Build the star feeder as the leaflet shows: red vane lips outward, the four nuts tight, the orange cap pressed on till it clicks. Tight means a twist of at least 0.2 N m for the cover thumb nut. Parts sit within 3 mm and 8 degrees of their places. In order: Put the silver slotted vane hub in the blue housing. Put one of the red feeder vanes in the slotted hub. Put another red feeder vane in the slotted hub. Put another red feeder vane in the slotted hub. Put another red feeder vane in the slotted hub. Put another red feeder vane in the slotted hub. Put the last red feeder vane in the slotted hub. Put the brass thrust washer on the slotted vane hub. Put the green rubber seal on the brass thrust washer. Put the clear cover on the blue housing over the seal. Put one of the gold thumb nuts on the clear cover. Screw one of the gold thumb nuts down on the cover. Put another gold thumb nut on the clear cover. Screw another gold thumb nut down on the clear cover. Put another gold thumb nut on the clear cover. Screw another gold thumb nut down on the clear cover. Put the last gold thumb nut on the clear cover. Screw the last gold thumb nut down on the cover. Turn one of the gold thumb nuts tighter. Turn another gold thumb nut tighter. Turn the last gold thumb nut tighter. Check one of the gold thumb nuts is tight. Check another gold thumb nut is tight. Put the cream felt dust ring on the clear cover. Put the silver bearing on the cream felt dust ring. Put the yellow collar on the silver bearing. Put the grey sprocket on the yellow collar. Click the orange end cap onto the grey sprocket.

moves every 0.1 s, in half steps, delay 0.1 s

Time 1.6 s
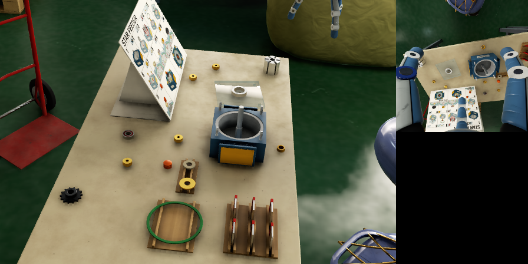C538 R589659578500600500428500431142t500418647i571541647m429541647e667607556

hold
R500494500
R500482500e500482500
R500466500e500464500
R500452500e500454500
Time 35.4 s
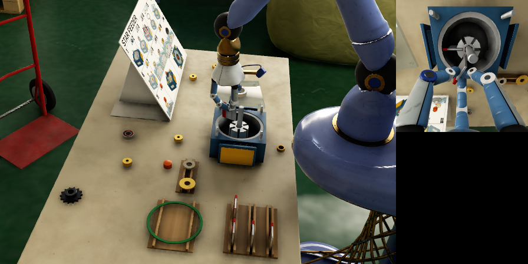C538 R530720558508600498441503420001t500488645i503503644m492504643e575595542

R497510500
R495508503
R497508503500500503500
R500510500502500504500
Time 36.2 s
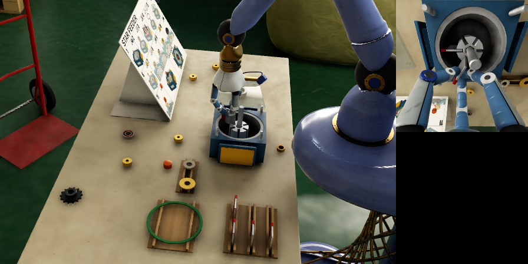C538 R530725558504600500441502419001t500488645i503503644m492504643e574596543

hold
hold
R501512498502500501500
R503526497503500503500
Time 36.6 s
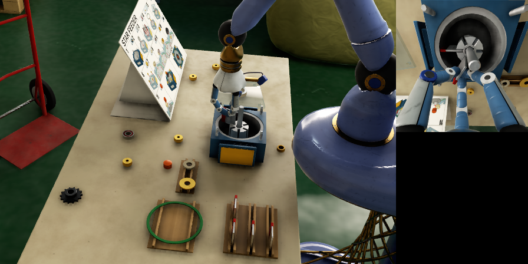C538 R530725558503600501441503419001t500488645i503503644m492504643e574596542

R503532497503500503500
R503528500t500508496i489493492m509495494
R502516501t500503499i496497498m503498499
R500504500t500499500i501500500m499500500
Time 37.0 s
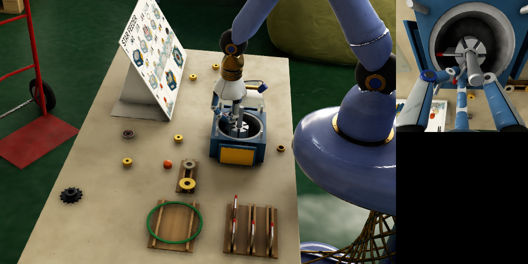C538 R531731557502600502441503419001t500488645i503503645m492504643e571598543

Rt500499500i501501500m499501500
Rt500499499i501501499m499501499
Rt500498499i502501499m498501499
Rm499500500
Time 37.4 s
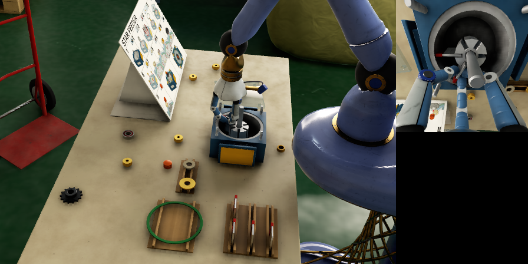C538 R531731557502600502441503419006t500486645i505504645m490505644e570599543

Rt500498501i505503501m498501501
Ri508504502m497502502
R500498500i508503502m497502502
R500496500t500499501i507503502m497502502
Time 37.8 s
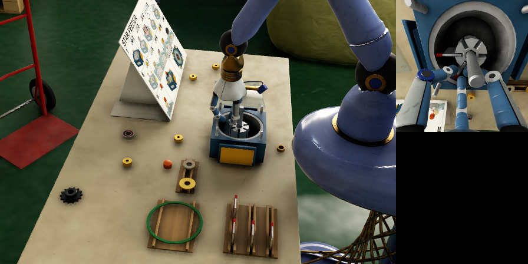C538 R531731557502600502441503419012t500483646i509507645m488507645e570599543

R501492498i507503502
R501486498i506502502
R500480500i502501500
R502476501
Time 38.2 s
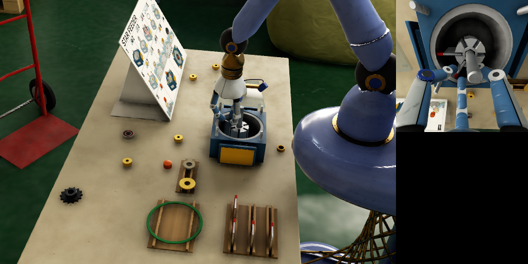C538 R531729557502600502441503419019t500482646i517509647m486508646e572598542

R502484501i499499500
hold
Rm499501500
hold
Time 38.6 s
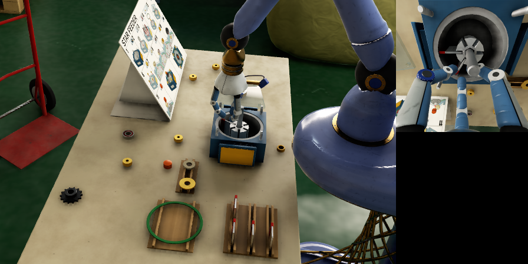C538 R531726557502600502441503419019t500482646i516509647m485508646e574596542

R498496499t500498500i501501500m498501500
R492480488
R484464473500502500500
R473458445500508500500
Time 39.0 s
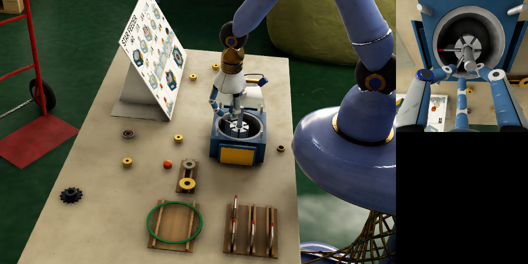C538 R529722555502600502440503420022t500480647i517509647m484509646e576595540

R463462418500518500500
R461474395499536502500
R468484382499554502500
R486496376499566502500
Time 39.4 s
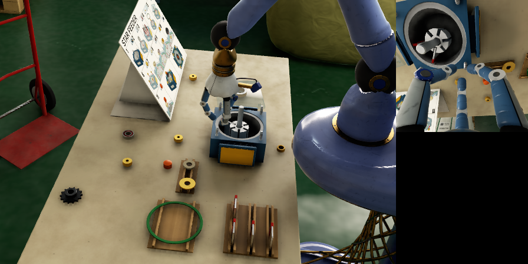C538 R522716534502600502423503437023t500480647i517510647m483509646e575593529

R504508376499570502500
R521520378497570503500
R530526380497570503500e502504430
R533528380499566502500
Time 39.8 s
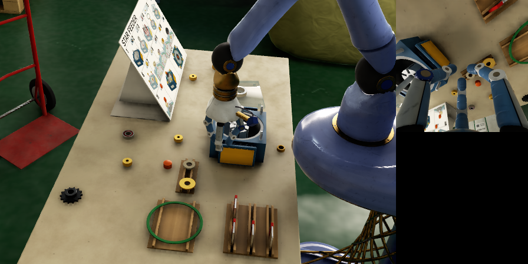C538 R525720509501600501402501483023t500480647i517510647m483509646e575594515

R531526382497556500500
R525526389497536500500
R518526399497518500500
R510526424
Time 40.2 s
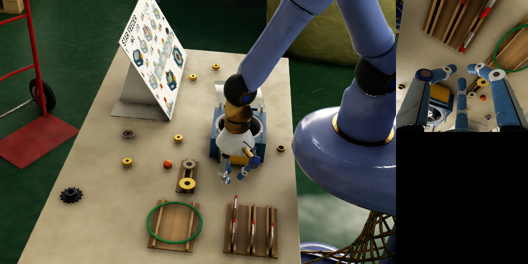C538 R530725485501600500401501511023t500480647i517510647m483509646e575597502

R508522451
R504512477
R501504493
hold
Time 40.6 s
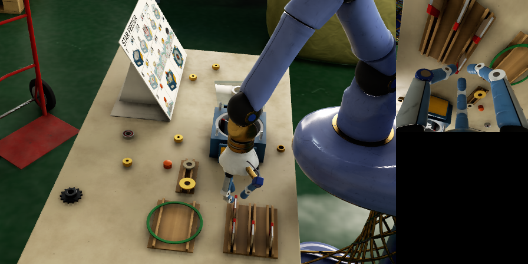C538 R531729478501600500401501511023t500480647i517510647m483509646e573599498

R499500502
R502502501
R503516503500502500500
R502532504t500503500i497498500m502499500
